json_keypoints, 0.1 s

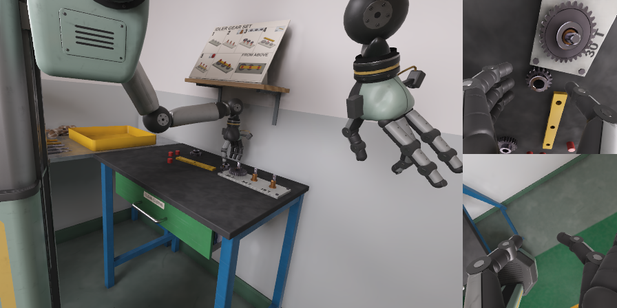R 478 -426 1066, 42 -3 -91, -9 -100 -1, 50, tips 0 -35 145, 23 102 129, 0 33 147, -23 103 129. L 590 267 854, 1 -1 -100, -87 -49 -1, 73, tips 0 46 145, 23 -46 147, 0 -45 146, -23 -47 147. Base. Camera 36 -644 1153, 51 82 -25, 86 -49 11
{"right": {"points": [426.7, -421.6, 1174.5, 480.7, -391.0, 1066.1, 474.3, -460.3, 1065.7], "thumb": [0.0, -34.6, 144.8], "index": [23.0, 102.4, 129.3], "middle": [0.0, 32.6, 146.8], "ring": [-23.0, 102.8, 128.8]}, "left": {"points": [589.2, 268.3, 974.2, 549.8, 244.7, 853.9, 631.2, 290.0, 854.4], "thumb": [0.0, 45.9, 144.9], "index": [23.0, -46.2, 146.8], "middle": [0.0, -44.9, 146.4], "ring": [-23.0, -46.6, 146.8]}, "base": [0.0, 0.0, 0.000]}

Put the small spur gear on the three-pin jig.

{"right": {"points": [426.7, -421.4, 1174.6, 480.8, -390.8, 1066.1, 474.3, -460.3, 1065.7], "thumb": [0.0, -34.3, 144.8], "index": [23.0, 103.1, 129.4], "middle": [0.0, 32.5, 146.7], "ring": [-23.0, 102.7, 128.7]}, "left": {"points": [589.9, 278.1, 971.7, 554.5, 255.5, 851.4, 627.7, 299.2, 851.9], "thumb": [0.0, 43.4, 144.9], "index": [23.0, -41.2, 146.8], "middle": [0.0, -39.9, 146.4], "ring": [-23.0, -41.6, 146.8]}, "base": [0.0, -0.2, 0.000]}
